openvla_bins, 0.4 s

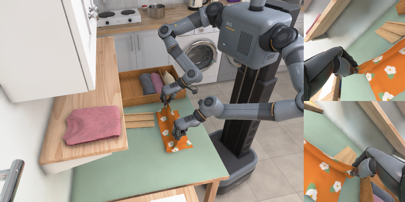R 78 10 1200, -21 72 66, -96 -5 -26, 0, tips 15 39 125, 24 50 125, 6 48 125, -14 43 56. L 125 167 1008, -17 83 53, 96 3 26, 0, tips 16 -42 124, 24 -54 126, 6 -49 124, -14 -43 56. Base. Camera 1699, -5 -77 -64

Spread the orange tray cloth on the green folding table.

143 136 140 121 111 146 0 128 128 128 128 128 128 128 128 128 128 128 128 143 137 140 125 111 149 0 128 128 128 128 128 128 128 128 128 128 128 128 128 128 128
